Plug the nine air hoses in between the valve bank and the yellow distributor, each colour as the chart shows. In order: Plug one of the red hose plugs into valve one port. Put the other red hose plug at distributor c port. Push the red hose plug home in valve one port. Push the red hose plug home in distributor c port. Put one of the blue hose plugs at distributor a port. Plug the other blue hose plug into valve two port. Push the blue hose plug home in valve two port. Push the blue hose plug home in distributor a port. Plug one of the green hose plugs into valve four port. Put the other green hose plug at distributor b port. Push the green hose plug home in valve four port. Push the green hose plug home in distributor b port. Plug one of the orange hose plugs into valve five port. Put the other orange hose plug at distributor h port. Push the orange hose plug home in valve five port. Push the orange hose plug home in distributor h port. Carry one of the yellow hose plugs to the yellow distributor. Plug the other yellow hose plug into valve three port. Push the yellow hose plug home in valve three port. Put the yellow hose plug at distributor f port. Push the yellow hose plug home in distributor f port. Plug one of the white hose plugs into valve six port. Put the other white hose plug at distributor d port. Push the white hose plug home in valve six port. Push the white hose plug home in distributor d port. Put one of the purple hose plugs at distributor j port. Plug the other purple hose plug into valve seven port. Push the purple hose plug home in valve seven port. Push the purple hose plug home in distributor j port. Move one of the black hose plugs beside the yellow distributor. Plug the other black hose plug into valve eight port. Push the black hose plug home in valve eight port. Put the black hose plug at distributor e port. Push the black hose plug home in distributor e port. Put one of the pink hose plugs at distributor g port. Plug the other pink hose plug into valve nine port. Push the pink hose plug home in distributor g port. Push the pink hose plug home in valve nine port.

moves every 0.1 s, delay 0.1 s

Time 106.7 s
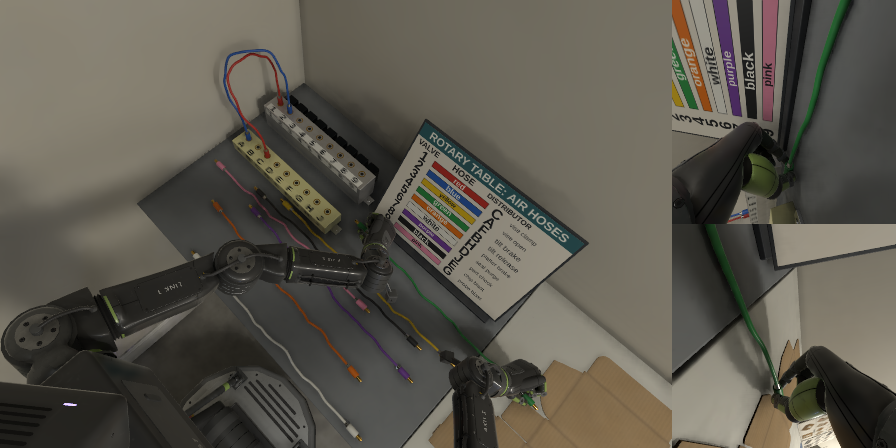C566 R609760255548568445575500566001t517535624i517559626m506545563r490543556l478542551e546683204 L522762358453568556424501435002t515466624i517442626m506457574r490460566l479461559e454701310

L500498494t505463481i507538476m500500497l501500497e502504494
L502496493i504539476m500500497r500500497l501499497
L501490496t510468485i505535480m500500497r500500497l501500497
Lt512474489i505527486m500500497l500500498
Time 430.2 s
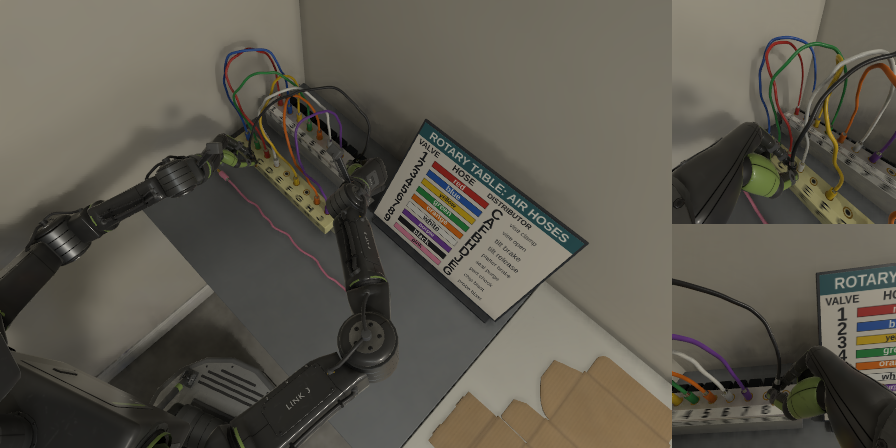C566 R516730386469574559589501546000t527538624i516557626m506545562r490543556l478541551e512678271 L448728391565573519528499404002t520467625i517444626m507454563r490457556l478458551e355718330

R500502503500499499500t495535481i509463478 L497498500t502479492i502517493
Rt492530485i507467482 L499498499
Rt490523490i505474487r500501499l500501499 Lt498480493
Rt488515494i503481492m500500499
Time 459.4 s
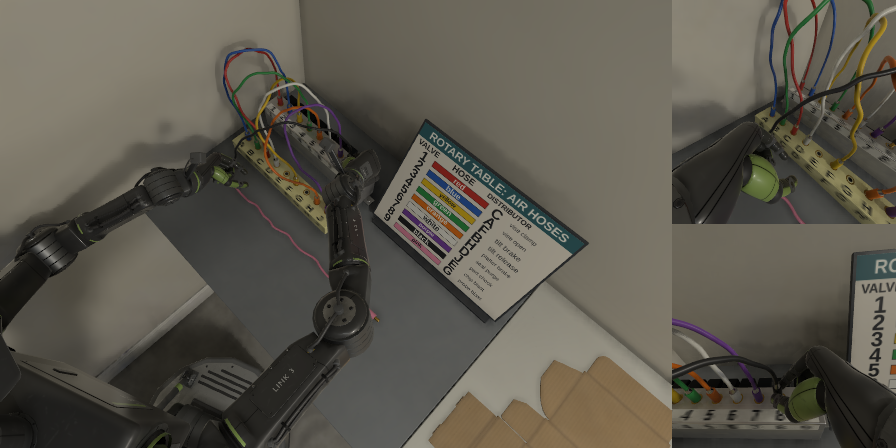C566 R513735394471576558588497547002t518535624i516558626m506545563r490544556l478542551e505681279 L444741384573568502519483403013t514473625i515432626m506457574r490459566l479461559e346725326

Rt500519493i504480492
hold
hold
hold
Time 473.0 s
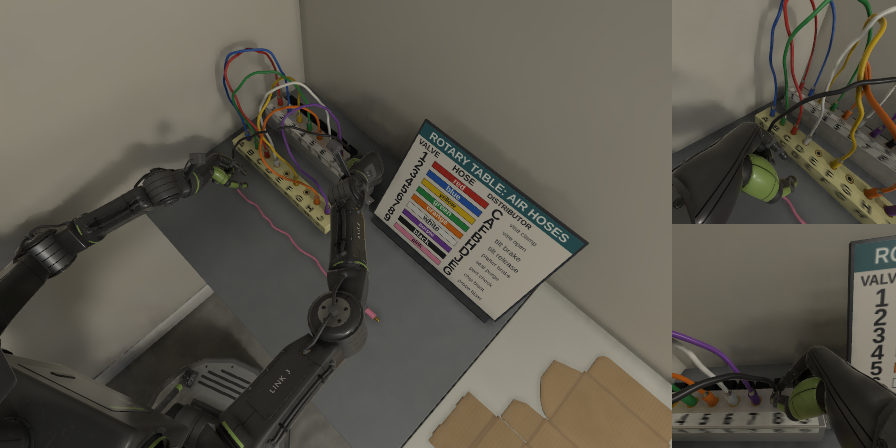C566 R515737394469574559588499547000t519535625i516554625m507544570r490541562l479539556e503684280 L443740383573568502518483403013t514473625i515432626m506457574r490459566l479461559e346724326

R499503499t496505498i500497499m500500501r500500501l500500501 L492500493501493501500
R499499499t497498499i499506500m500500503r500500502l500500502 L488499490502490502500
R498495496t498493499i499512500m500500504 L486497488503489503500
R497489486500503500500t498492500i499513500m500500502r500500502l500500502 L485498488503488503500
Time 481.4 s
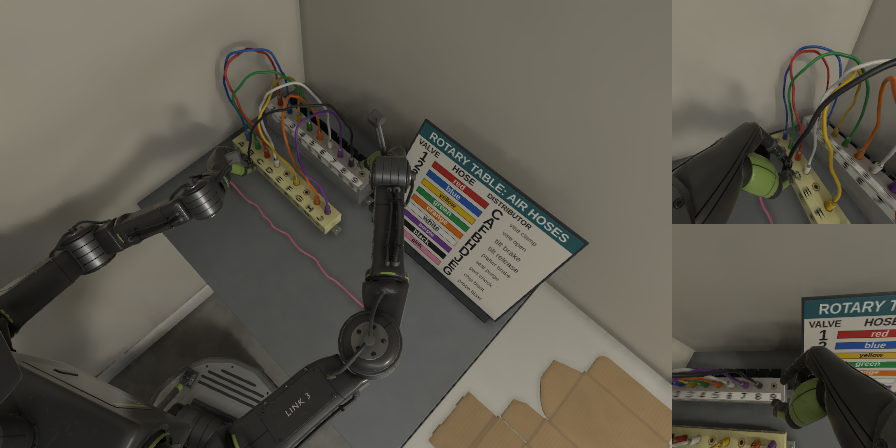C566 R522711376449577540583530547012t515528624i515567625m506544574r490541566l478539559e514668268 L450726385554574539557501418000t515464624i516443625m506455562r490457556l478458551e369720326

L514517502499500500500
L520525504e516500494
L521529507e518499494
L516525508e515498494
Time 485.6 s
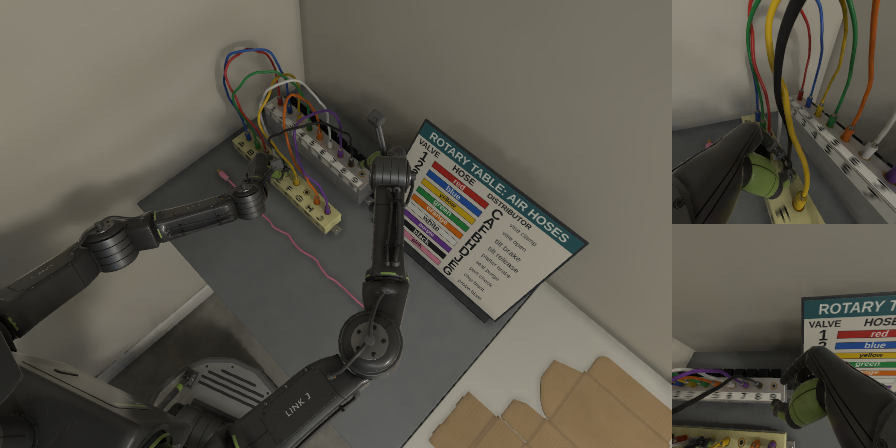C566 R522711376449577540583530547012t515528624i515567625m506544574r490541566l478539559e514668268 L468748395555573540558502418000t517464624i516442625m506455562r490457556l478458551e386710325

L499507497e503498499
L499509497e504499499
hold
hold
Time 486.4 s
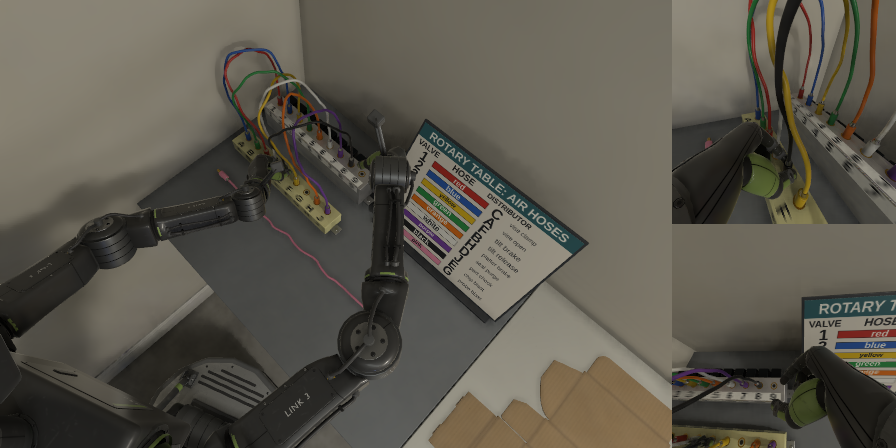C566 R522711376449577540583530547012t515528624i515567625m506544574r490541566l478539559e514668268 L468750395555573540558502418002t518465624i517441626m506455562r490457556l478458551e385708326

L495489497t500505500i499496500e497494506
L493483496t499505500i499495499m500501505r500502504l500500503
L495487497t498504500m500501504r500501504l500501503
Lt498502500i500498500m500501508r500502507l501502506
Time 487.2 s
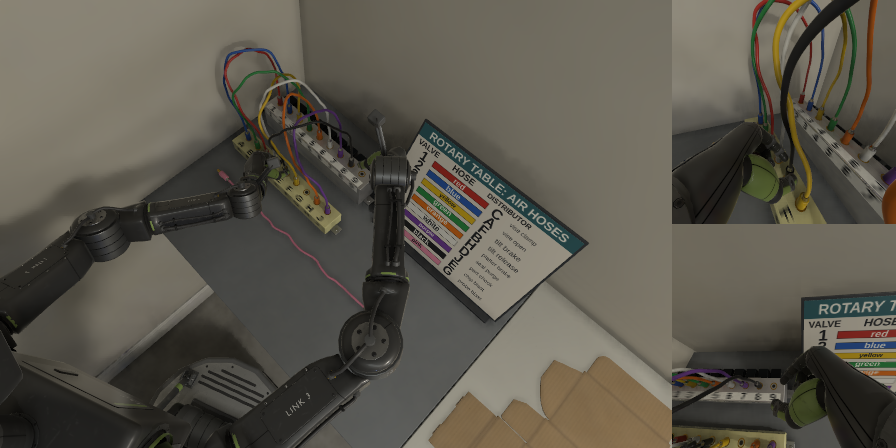C566 R522711376449577540583530547012t515528624i515567625m506544574r490541566l478539559e514668268 L467745394555574540558502418010t515471624i515435625m507456571r490459564l478460557e383706329

L499500502i501505500
L499499501t500497500i501505500
L498497500t500501500i500505500
L498498500t500502500i500505500
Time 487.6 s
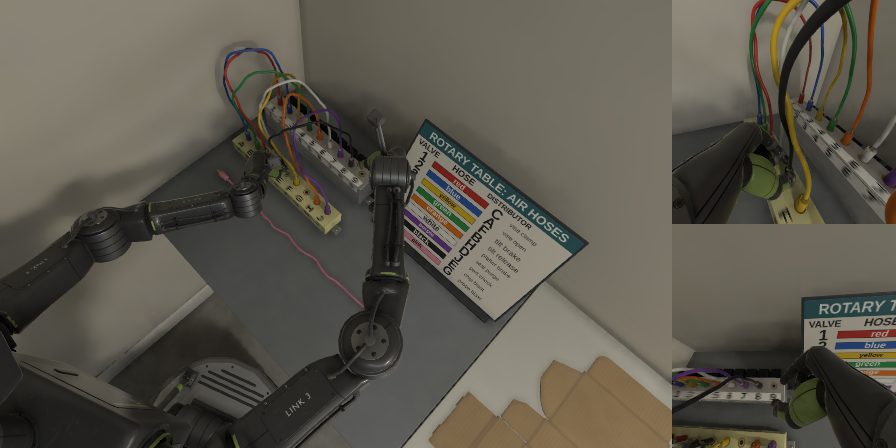C566 R522711376449577540583530547012t515528624i515567625m506544574r490541566l478539559e514668268 L467745395555573540558502418002t515466624i516443626m507457574r490460566l479461560e383706329

Li500505500
L499500499i501505500
L499501499t501489497i502510496m500500499r500500499l500500499
L499503499t502480494i503518492m500500497r500500497l500500497
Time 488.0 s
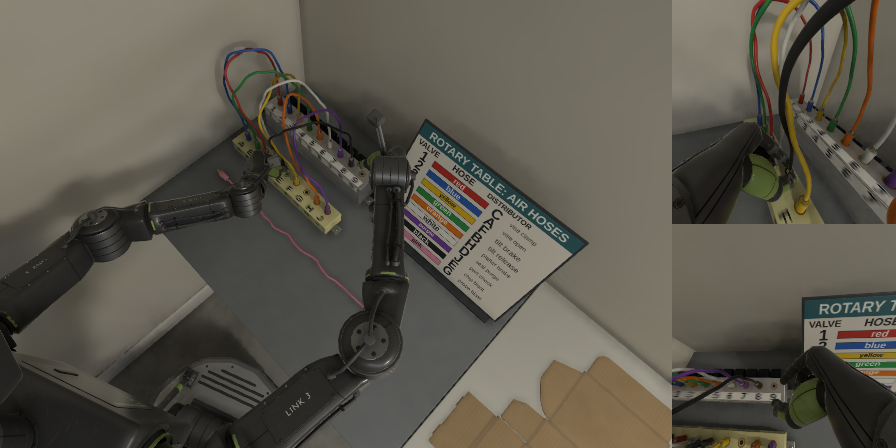C566 R522711376449577540583530547012t515528624i515567625m506544574r490541566l478539559e514668268 L467745395555573540558502418001t515468624i517448626m507456574r490460566l479461559e383706329

L499505499t501484496i502513494l501500497
L498507499t501483495i501516493m500500497r500500497
L497509499t500481493i499519491m500500497r500500497l501499497
L497512499t502478492i503522490m500500497
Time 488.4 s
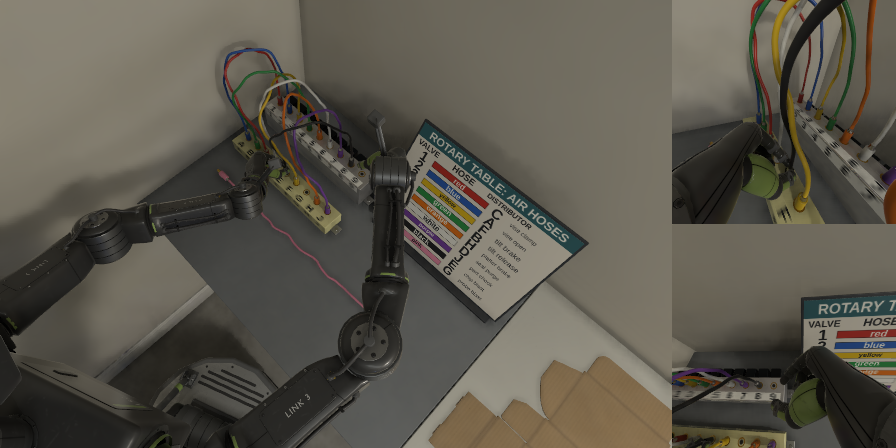C566 R522710376449577540583530547012t515528624i515567625m506544574r490541566l478539559e514668268 L468746395555573540557502418000t516466624i518447625m507456570r490460563l479461557e384706328

L497515500t502475490i503524487m500500497r500500497
L496517500t501473488i503527485m500500497r500500497l500500498
L497519499t502472488m500500497l500500498
L497516498t501477491i504523489m500500497r500499497
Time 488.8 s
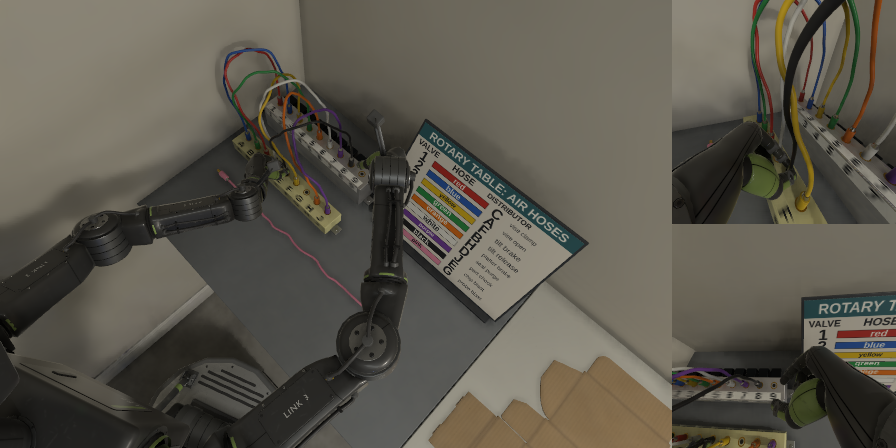C566 R521710376450577540583530548012t515528624i515567625m506544574r490541566l478539559e514668269 L467748395556572541557502418000t518465624i517448625m507456566r490460559l479460553e384708328

Lt499482494i502517493m500499498l500499499
Lt498488496i501512495m500499500r499498500l500499500
Lt497493498i499507497m500500502r499499502l500500501
R499500500 L498513499i498508497m500500503r500500502
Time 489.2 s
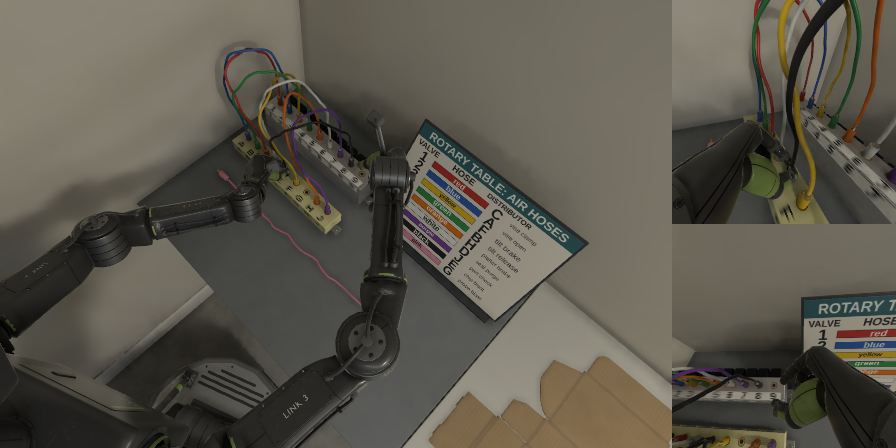C566 R521710376450577540583530547012t515528624i515567625m506544574r490541566l478539559e513668269 L467748395556572541557502418000t518465624i518447625m507456565r490458558l479459553e384708328

R497502498499497499500 L498510499t497496499i500503499m500501504r500500502l501501502
R496505494498495497500 L498504499t497502500i499494500m500500506r500500502l501502503
R494507491498493495500 L498500499t497506500i498488500m500500506r500503504l500501505
R493507489497492494500 L496496498t497507501i498487500m500500505r500503504
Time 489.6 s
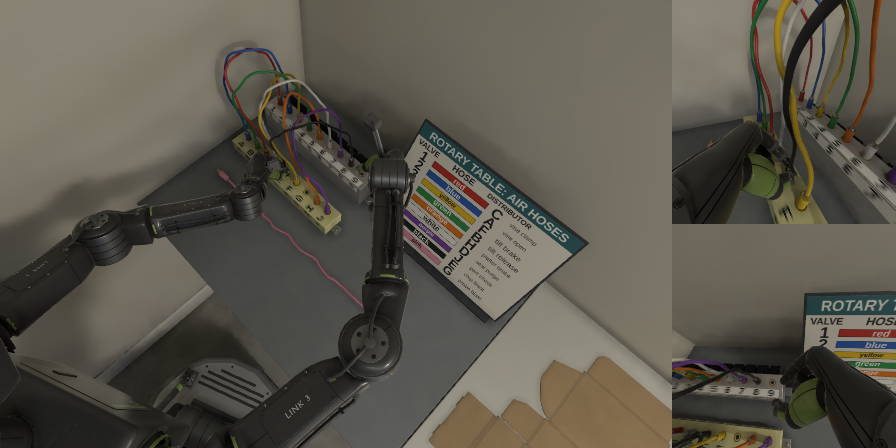C566 R521713374450580534581528552012t515528624i515567625m506544574r490541566l478539559e515669267 L467748395555573540557502418003t517467624i517442625m507456571r490459562l479461556e384707328

R491507487497491494500 L490488491t497507501i498490500r500501503
R490507486497491494500 L482481484t499503500i499497500l500500502e480497512
R490508487497491493500 L475475477499500500500r500499501
R491508488497491494500 L471471474498500501500r500499502
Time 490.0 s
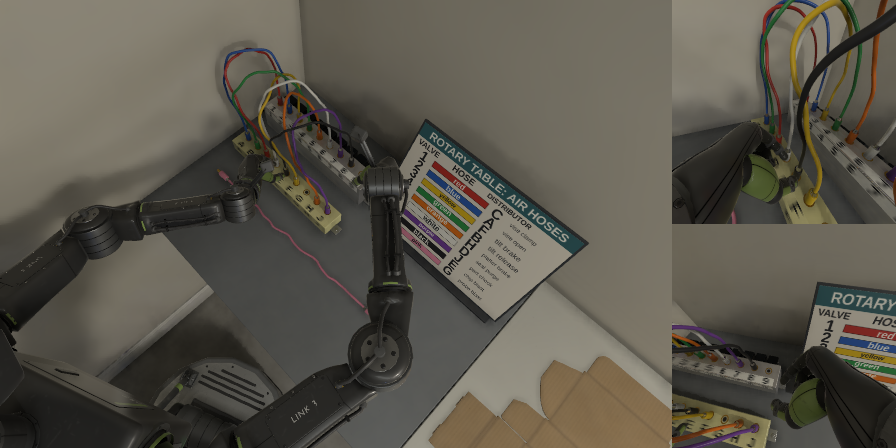C566 R518718368454586524575523562012t515528624i515567625m506544574r490541566l478539559e517669263 L461740389555574540558501418014t515473624i515433625m507456574r490460565l478461559e374707332

R492508488497491494500 L469475478498501505500
R493509488496492493500e501498497 L469482485498502509500
R494508489495494492500e499495501 L474492497497503512500
R495505490495495492500 L479502508497504515500
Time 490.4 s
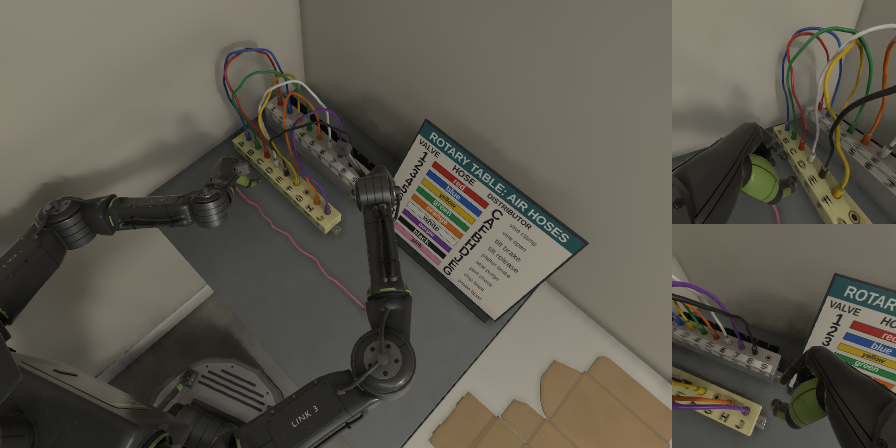C566 R515722363461591514570519569012t515528624i515567625m506544574r490541566l478539559e518668261 L448733382547581536555505417013t515473624i515433626m507456574r490460566l478461560e364704336

R495504491494496492500 L482507513497504517500
R496504491493497491500 L483508513497504517500
R496503492493498491500 L483507513497504517500
R497502492494498491500 L483507513498504517500
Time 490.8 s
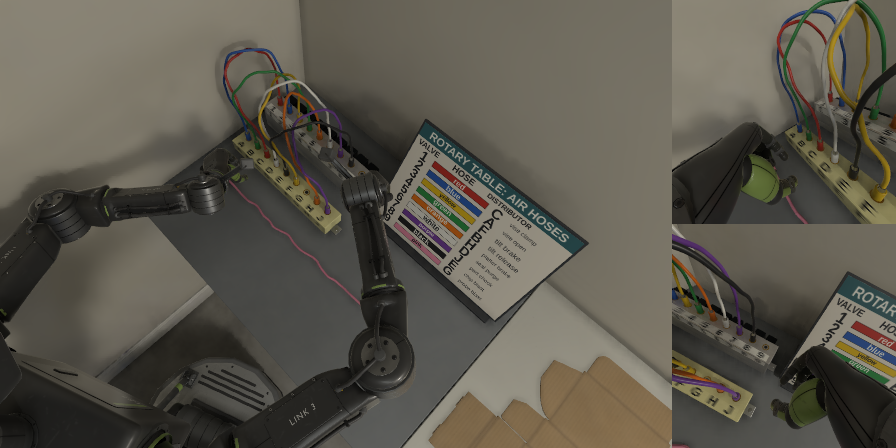C566 R515724359472596504569517571012t515528624i515567625m506544574r490541566l478539559e518666262 L441737387529591530548513413013t515473624i515433626m507456574r490460566l478461560e363701337

R497502492494499490500 L485505512499506516500e503489503
R497502493493499490500 L488502512499507515500
R497502493493499491500 L490499512500509514500
R497503492494499491500 L492498511500510514500
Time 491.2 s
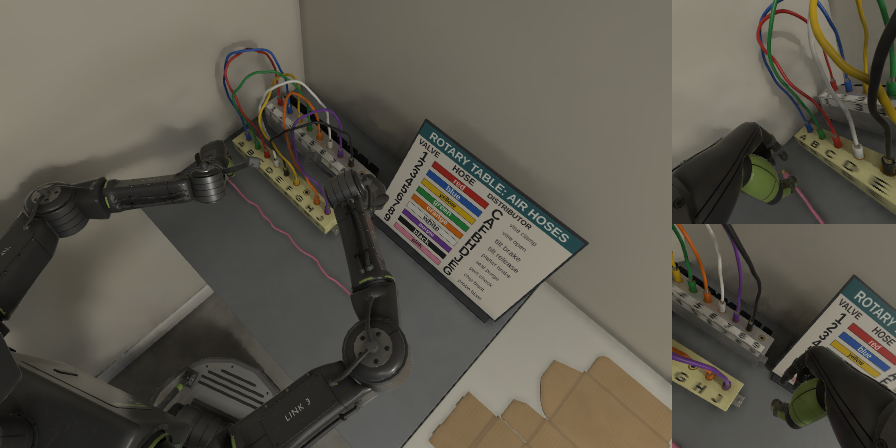C566 R514726355487599493570514571012t515528624i515567625m506544574r490541566l478539559e515663265 L434739393507597525532522408013t515473624i515433626m507456574r490460566l478461560e364696338

R497503492494499491500 L493496511500511513500
R497502492493499491500e491494511 L494495511501512513500
R497502492493498491500e491494511 L494495511501512513500
R497503493493498491500 L494495510501511512500
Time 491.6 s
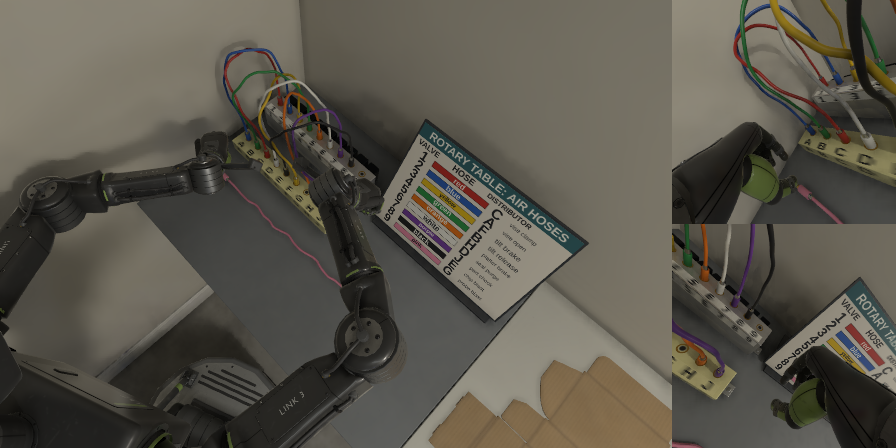C566 R514728352502599483570511571012t515528624i515567625m506544574r490541566l478539559e513660268 L431738399491596526510527404013t515473624i515433626m507456574r490460566l478461560e364692339

R497503492493499491500 L494495510501511512500
R497503492494499491500 L495495510501511512500
R498502494495499492500 L496495508500509510500
R499501495496499495500 L497497505500507507500
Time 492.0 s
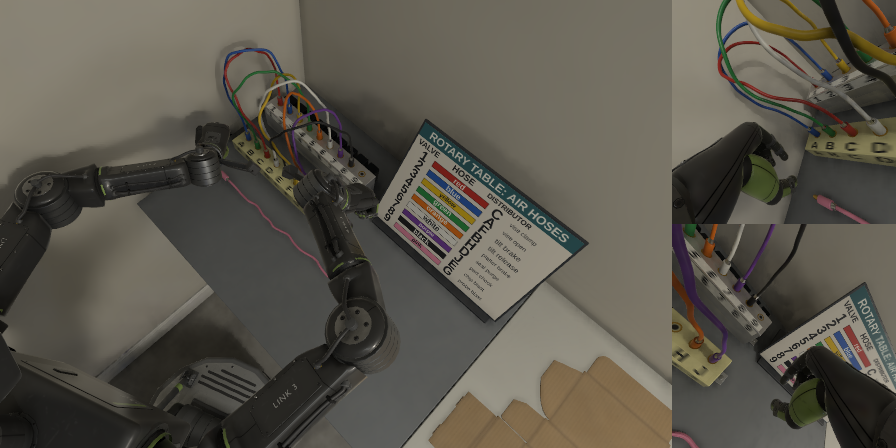C566 R514729349515596474570508571012t515528624i515567625m506544574r490541566l478539559e510660271 L429736403478593528490527404013t515473624i515433626m507456574r490460566l478461560e363689340

R499500497 L498498502
R499499499500500499500 L498498500500501501500
R499499499
hold
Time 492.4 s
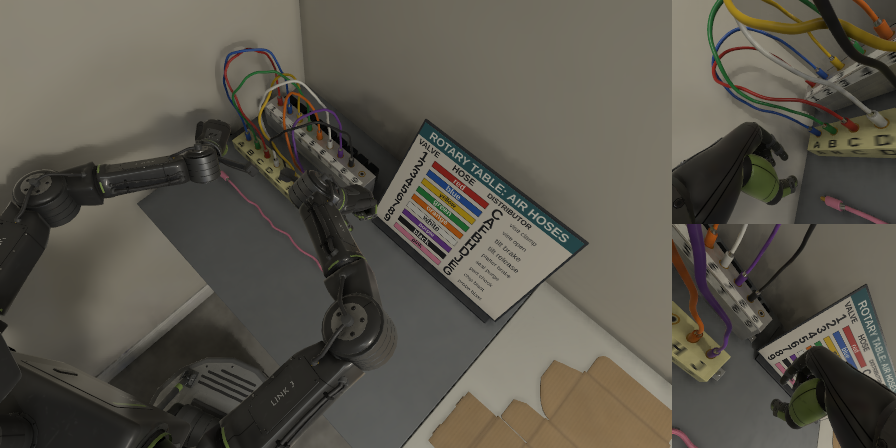C566 R514730348517595473570508571012t515528624i515567625m506544574r490541566l478539559e509660271 L429736404476593529486526405013t515473624i515433626m507456574r490460566l478461560e363689340

hold
hold
B496499495
B485497481
B472495463
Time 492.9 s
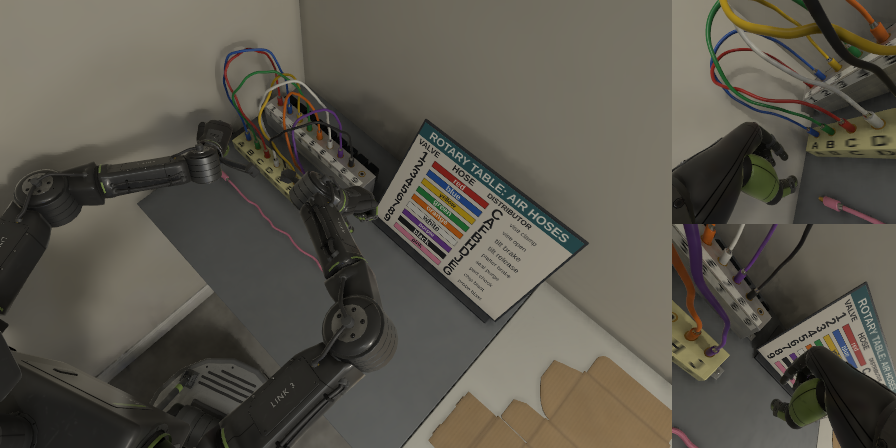C566 R516730344516595472571508570012t515528624i515567625m506544574r490541566l478539559e510659266 L432737402477593529484526405013t515473624i515433626m507456574r490460566l478461560e365689338

B461493450
B457492446
B461493451
B472495464
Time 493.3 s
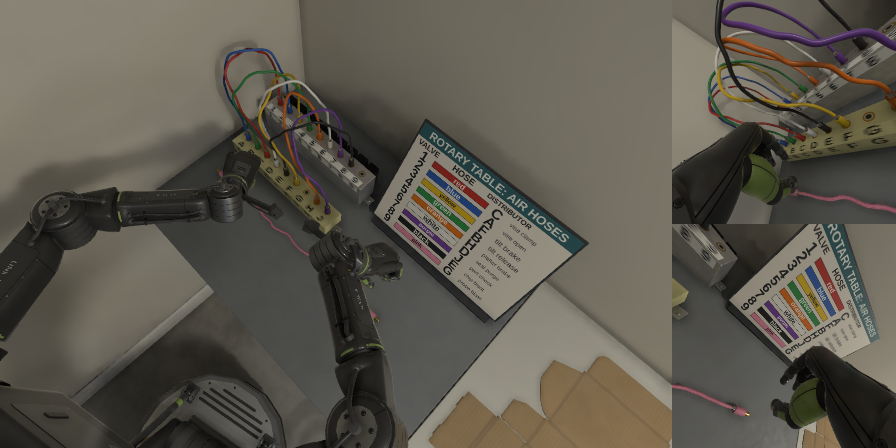C566 R528729303512595471581507558012t515528624i515567625m506544574r490541566l478539559e510659230 L453734374482592534469527409013t515473624i515433626m507456574r490460566l478461560e377689325

B487497483
hold
hold
R501500501
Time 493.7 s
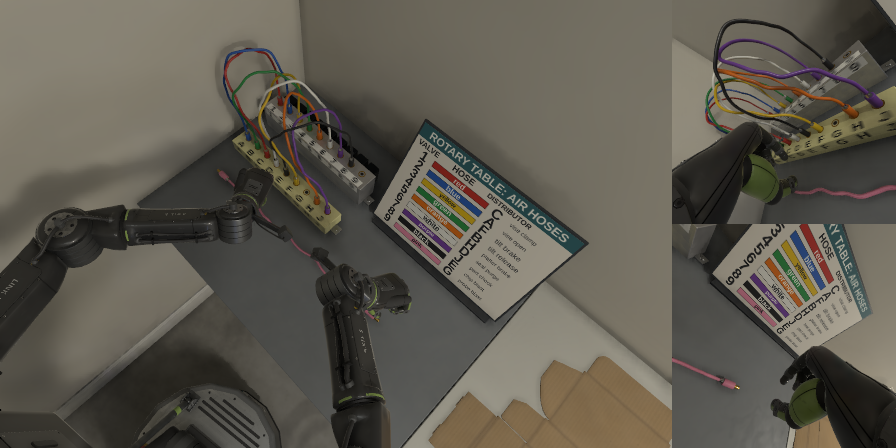C566 R529730299511595470583508555012t515528624i515567625m506544574r490541566l478539559e508660225 L457737372483593533466526409013t515473624i515433626m507456574r490460566l478461560e380689322

hold
hold
hold
hold
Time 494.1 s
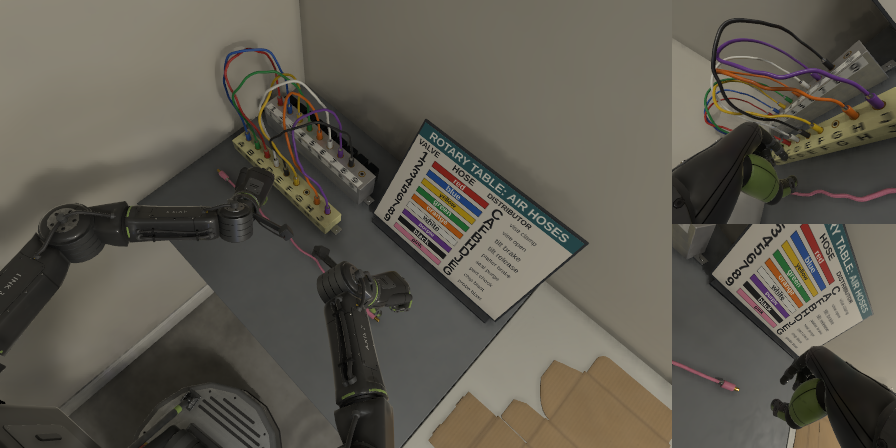C566 R529729298511595471583507555012t515528624i515567625m506544574r490541566l478539559e509659224 L457735370483593534466527410013t515473624i515433626m507456574r490460566l478461560e380689322

hold
hold
R497504501498499498500 L492499505501502503500
R495508501496497495500 L485499509501504507500
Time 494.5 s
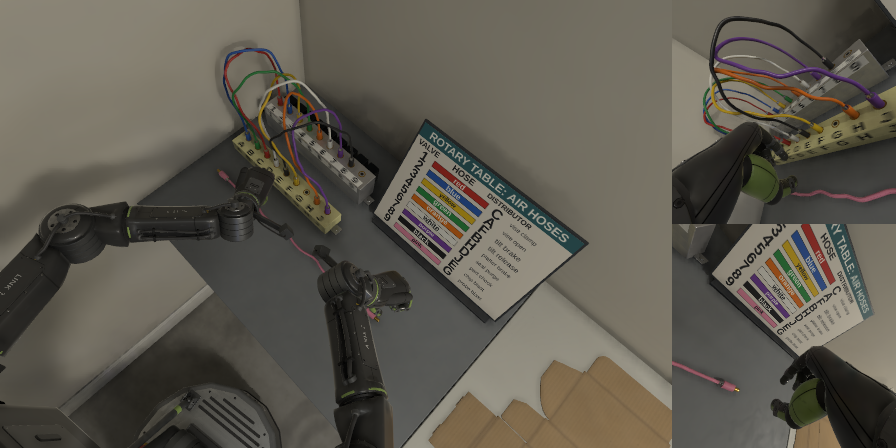C566 R529730299511595470583508555012t515528624i515567625m506544574r490541566l478539559e509660224 L457736371482593533466526410013t515473624i515433626m507456574r490460566l478461560e380689322

R494513502495496493500 L479501515501506511500
R493517504494495492500 L475502518502508513500
R493519505493495492500 L474502520502509514500
R493519505492495492500 L475503520502508514500
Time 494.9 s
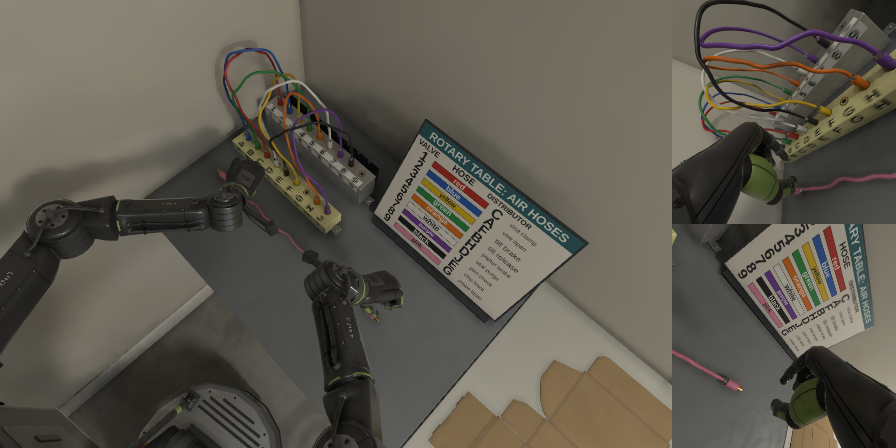C566 R527738300525589462579504561012t515528624i515567625m506544574r490541566l478539559e505664232 L446737380469587539450520415013t515473624i515433626m507456574r490460566l478461560e373688324

R493519504492495492500 L474507519502508514500e491497504
R493519504493494492500 L474510518502508514500e490498503
R493518504494494492500e489521515 L475513519502508513500e490503501
R494519503493495492500e489523515 L475518519502508513500e493506501
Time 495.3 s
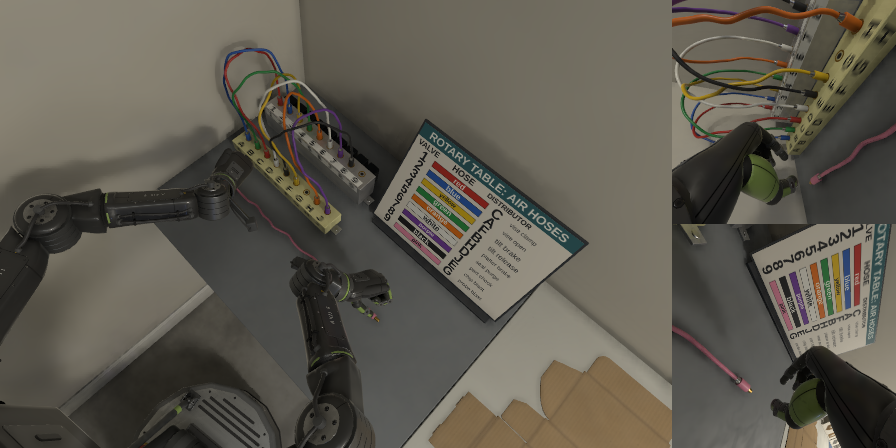C566 R525746302539580455574501567012t515528624i515567625m506544574r490541566l478539559e500670239 L434741389456578545437510423013t515473624i515433626m507456574r490460566l478461560e368687326

R494520503493495492500e488524515 L476523517502508514500
R494518504493495492500e488525513 L478525515502507512500e499505499
R495514503495496493500e490522510 L486525509501505507500e500513497
R496510501496497495500e492517506 L496521502e504517496
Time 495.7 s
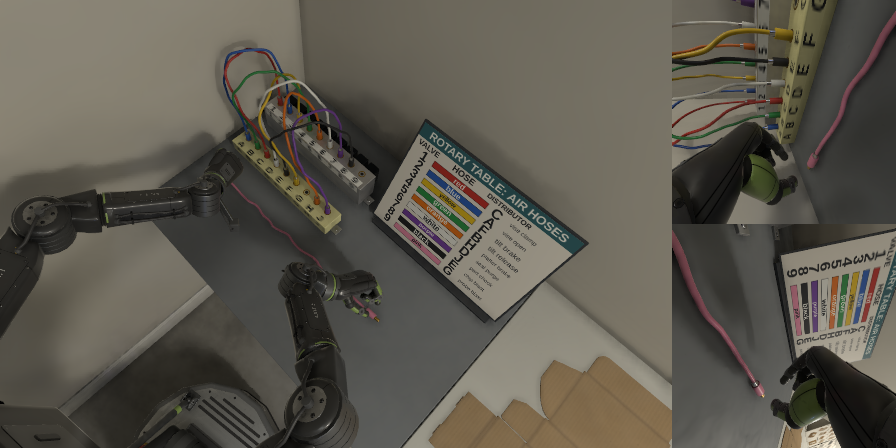C566 R523754304551570450569500572012t515528624i515567625m506544574r490541566l478539559e495680245 L425752396449568552429500430013t515473624i515433626m507456574r490460566l478461560e366691326

R498505499 L500512498
hold
hold
R500499499
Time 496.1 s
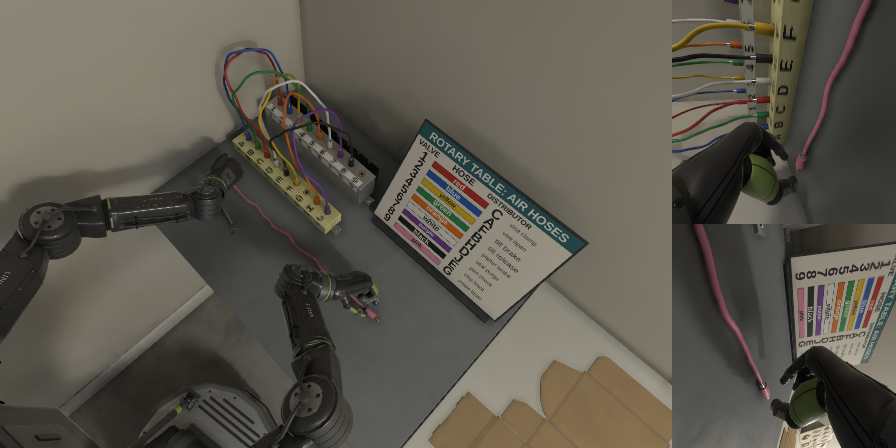C566 R523756304553568450568500573012t515528624i515567625m506544574r490541566l478539559e494682245 L425756396449568552429500430013t515473624i515433626m507456574r490460566l478461560e366693325

hold
hold
hold
R501499498 L500498497
L501498497
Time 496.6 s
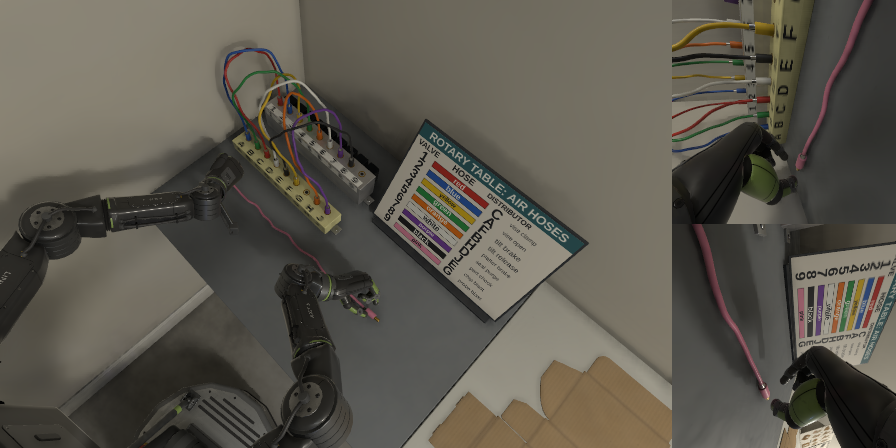C566 R523756304553568450568500573012t515528624i515567625m506544574r490541566l478539559e494682245 L425756396449568552429500430013t515473624i515433626m507456574r490460566l478461560e366693325

R501499498
hold
hold
hold
R501507497t500502500i500498500e499511500 L502506501501500500500t500497499i500503499
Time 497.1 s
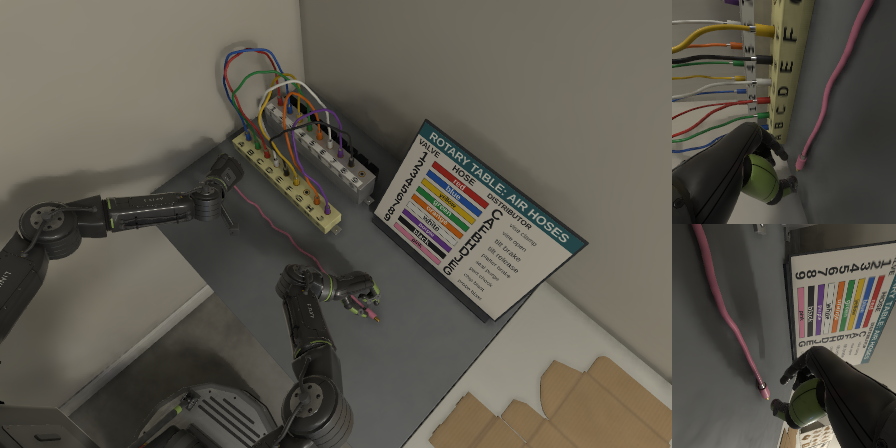C566 R523756304553568450568500573012t515528624i515567625m506544574r490541566l478539559e494682245 L426756396449568552429500430013t515473624i515433626m507456574r490460566l478461560e367693325

R502514496t501508498i501493498m500500499r500500499l501500499e499521500 L504512503t501492498i501508498m500500498r500500498l501500498
R502515497500501499500t500503500i500498500m501500500r500499500l501500500e497520499 L504513502t500497499i500503499m499500500r500500499l501500500
R501511498t501508498i501493498m500500498r500500498l500500499e496515500 L501510500t501493498i501507498m500500498r500500498l501500498
R499507499501500500500t501510497i502490497m500500497r500500497l500500497e497511501 L500507498t501489497i502511497m500500497r500500497l500500497
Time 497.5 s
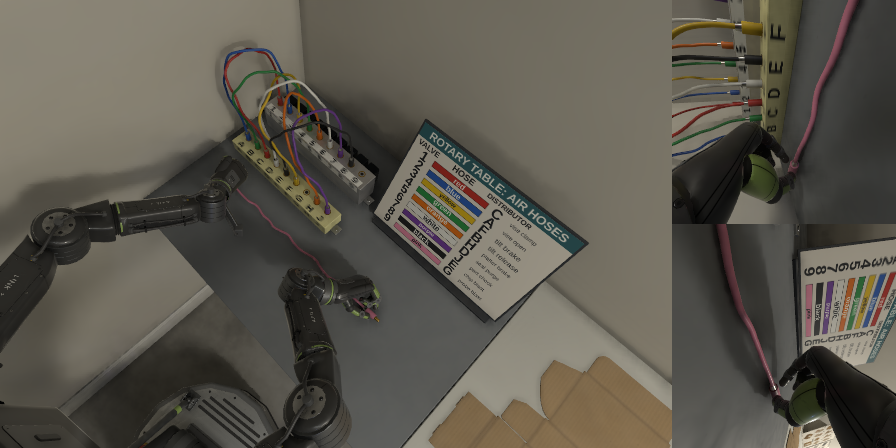C566 R524762304553568449569500572005t515533623i516562624m506544573r490540565l479539559e494689244 L427762397449568552429500430005t515468623i516439624m506456573r490460565l479461559e371697323

R499505499t500496501i499502501m500500501r500500501l500500501e498511500 L499504498t501488497i502512496l501500497
R499503499t500493502i499505502 L499502498t501494499i501506499m500500497r500500497l501499497
Rt501492502i499506502r500500502l500500502 Lt502497500i500504499m500500497r500500497
Ri499506502r500500501 L500502499t502500501i500502500m500500497l500500498
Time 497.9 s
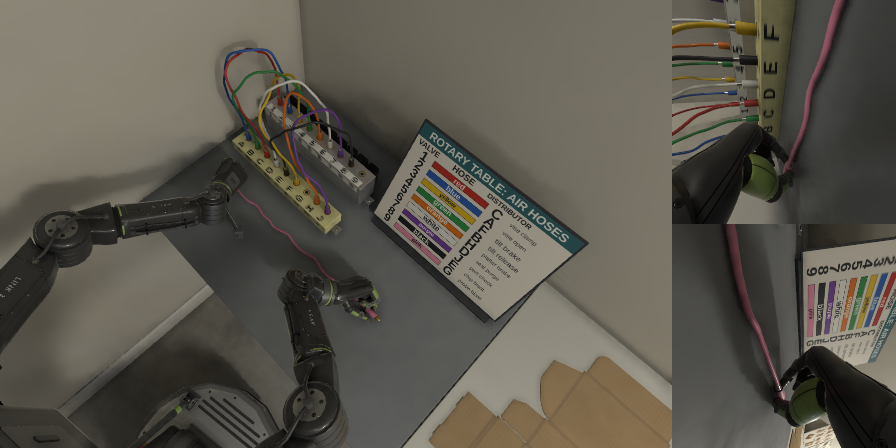C566 R523763304553568450569499572008t514530624i515561625m507543574r490540566l479539559e494691244 L427762397449568553429501430002t515465623i516441624m507456569r490460561l479460555e371697323

Rt501496501i499507502 Lt502501501i500501500m500500497r500500497l500500498
Rt501504500i500499501 Lt502498499i500502499r500499499l500499499
R500502499t501506500i500497500 L499500499t502486495i502513495l500499500
R500501499t501507500i501495500 Lt504473488i505525488r499498500l500499500
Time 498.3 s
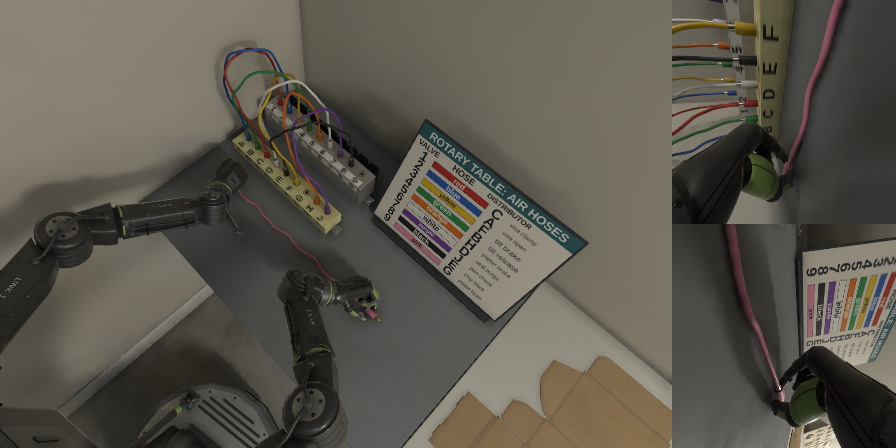C566 R524763304553568450569499572007t514530625i515561626m507544574r490540566l479539559e494691244 L427763397449568553429500430002t515466623i516441624m507456566r490459559l479460553e371697323

Rt501506500i501494500 Lt505469485i506530484m500499499r499499498l500499499
Rt501505500i501494500 Lt505468484i506531483m500499498l500499498
Rt501508497i501492497 Lm500499498r500499498
Rt502522491i504478490m500500498r500500498l500500498 L500499498r500499498
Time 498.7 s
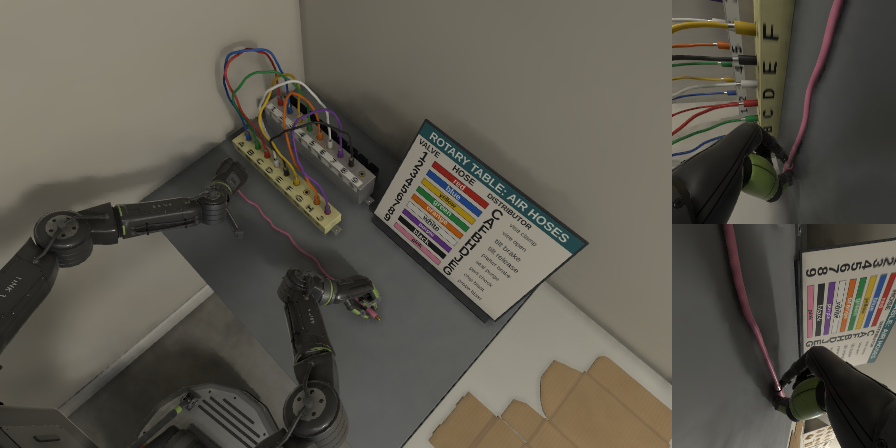C566 R524763304553568450569499572003t515534625i515560627m507544574r490540566l479539559e494691244 L427763397449568553429500430000t515464622i516442624m507455565r490458558l478459552e371697323

R498500499t504534483i507466480m500500497r500500497l501500497 L501498497i506531483m500500499l500500499
R496497500t505536481i508462478m500500497 L502495496
R496493501m500500497r500500497l501501497 L502491496
R497489501t505533484i507466481m500500497r500500497 L501489496
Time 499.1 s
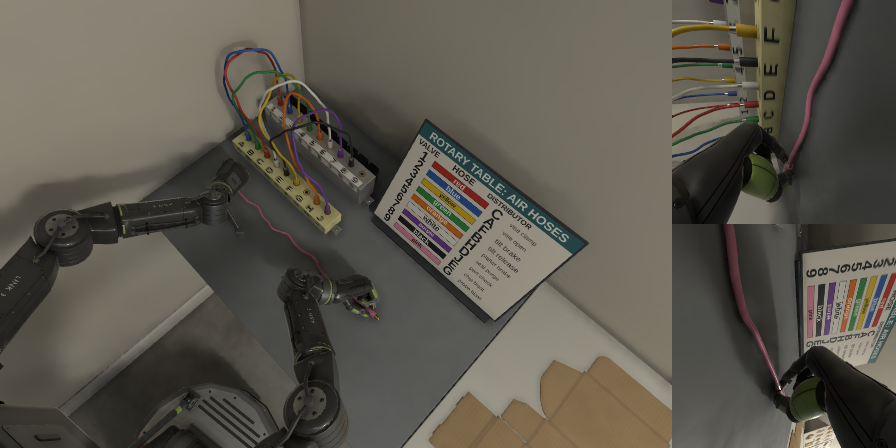C566 R523762305553568450569500572000t514536624i516558625m507544571r490540563l479540556e494691244 L428761396449568552429500430000t515464622i516442624m507455563r490457556l478458551e371696323

R498492499t504525489i505473487m500500497l500500498 L500492497
Rt503517494i503480492m500500497r500500497l500500498
Rt503516494i503482493m500500497l500500498
Rm500500497r500501497l500501498
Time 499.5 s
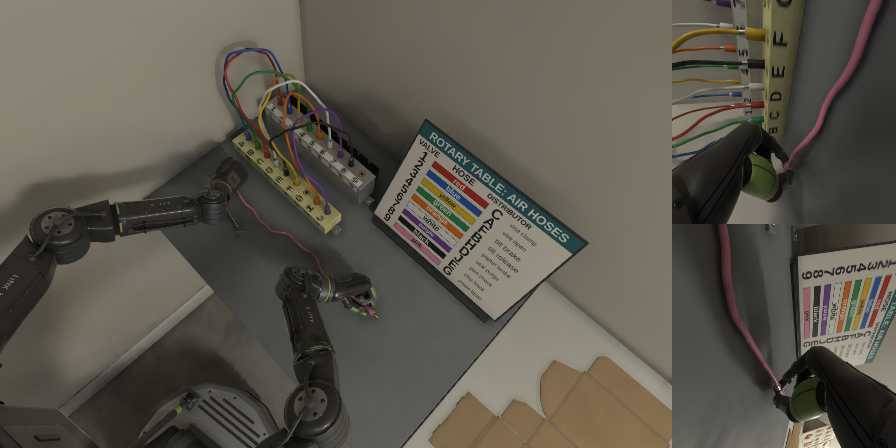C566 R523760305553568450569500572001t514535624i516558625m507544567r490540559l479540553e494690244 L428759396449568552429500430000t515464622i516442624m507455563r490457556l478458551e370696324

Rt503517494m500500497l500501498
hold
Rm500501498r499501499l500501499 L500498498
Lt506468484m500500499
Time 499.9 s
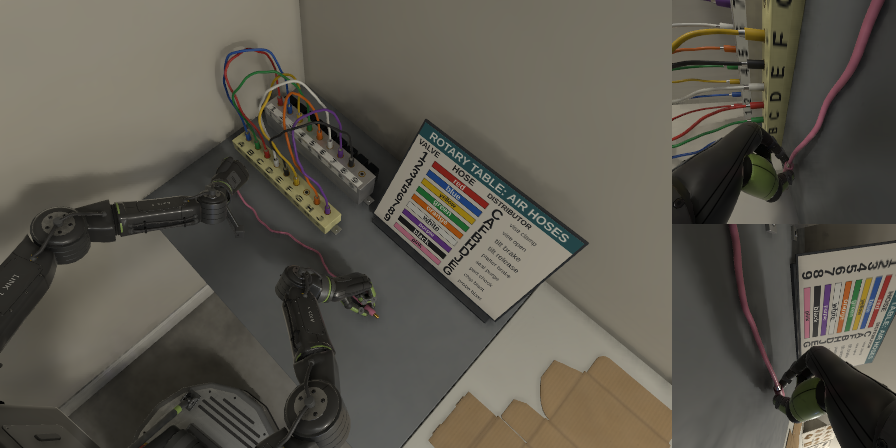C566 R523760305553568450569500572001t514535624i516558625m507544564r490541557l478541551e494690244 L428759396449568552429500430000t515464622i516442624m507455563r490457556l478458551e370696324

R500496499 L500496498
R501486498m500500499r500501499 L501487497500499500500
R503475496 L502475495500499499500
R509465493501499502500 L506464490499498498500
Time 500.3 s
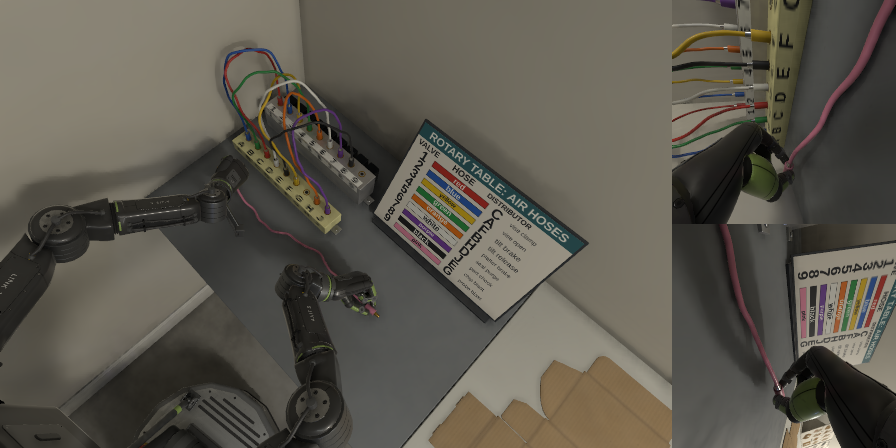C566 R523755304553568450569500572002t515535624i516558625m507545563r490542556l478542551e496686243 L429754395449568552429501429000t515464623i516442624m507455562r490457556l478458551e369693324

R515458490502498503500e519472482 L511458485498498497500e502479504
R522458485504498504500t503519493i503480492r500501499e522471475 L516459480497497495500e504479502
R526463482505498506500t503517494i503482493e524476468 L518463476495496494500e506483500
R528468481507498509500t503519493i504480492e524481462 L520468473493496491500e507487500
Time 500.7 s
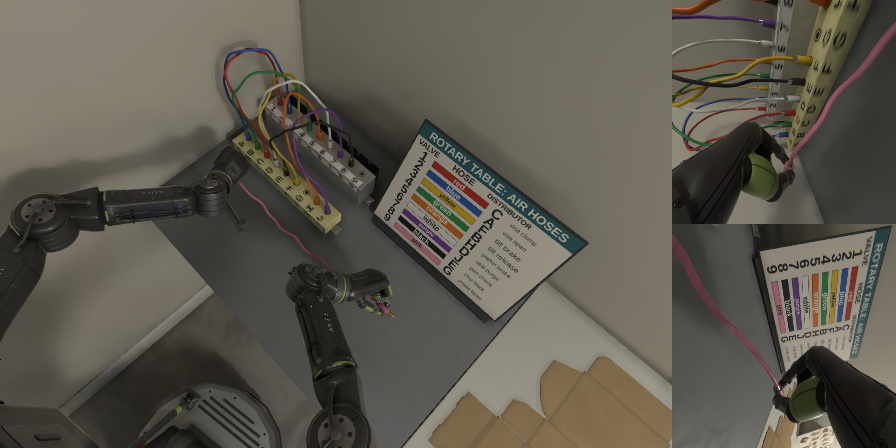C566 R532738299550574455567500575001t515535624i516558625m507545563r490543556l478542551e507674231 L435738387452574546432502426000t515464623i516442624m507455562r490457556l478458551e369684326

R528472481509498511500t503517494i503482493e522486458 L521471474492497489500
R525477483510498512500e518492461 L517478477491497488500
R520482487510498512500e513495467 L513482482490497487500
R515486490510499513500 L509488486490497486500
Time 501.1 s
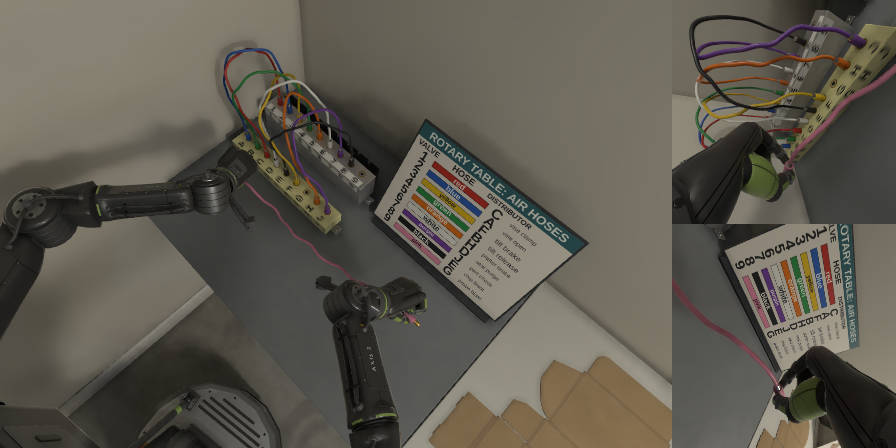C566 R543728293537588468564501577001t515535624i516558625m507545562r490543556l478542551e515669213 L444728376465587534436504423000t515464623i516442624m507455562r490457556l478458551e369680326

R511489492510499513500 L506490490491497486500
R509491494510499512500 L505493491491498487500
R507494494511499512500 L505494492491498486500
R506495494511499513500 L505495492491499486500
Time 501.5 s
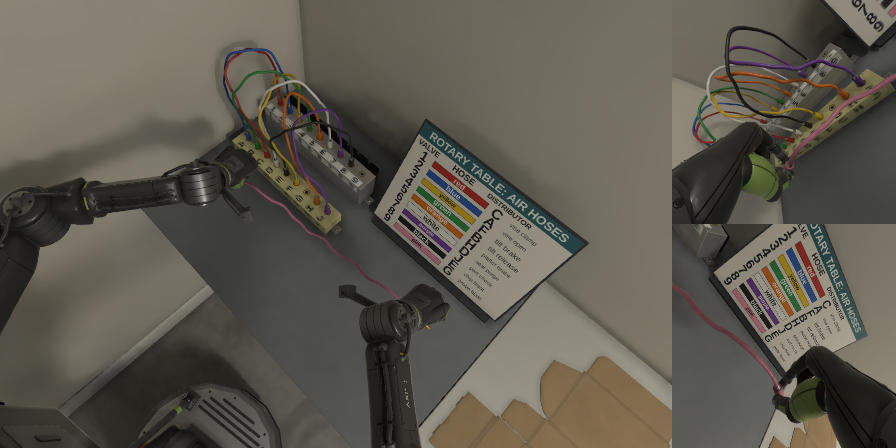C566 R547725291519597483563501578001t515535624i516558625m507545562r490543556l478542551e518670202 L448725372484597520440507420000t515464623i516442624m507455562r490457556l478458551e365681327

R506496495510499513500 L504495492490499486500
R506496496510499513500 L505496491490498486500
R504497496510499513500 L506498491491498486500
R503498497510499513500 L507498491491498487500
